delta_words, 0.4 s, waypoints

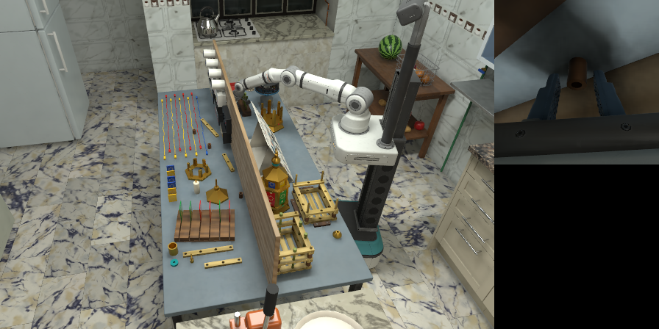R -115 1339 2180, -38 90 23, -35 9 -93, 36. Base. Camera 1369, 0 64 77, 100 0 0

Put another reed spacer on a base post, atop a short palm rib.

R down 9 tipnear 1 B500500500
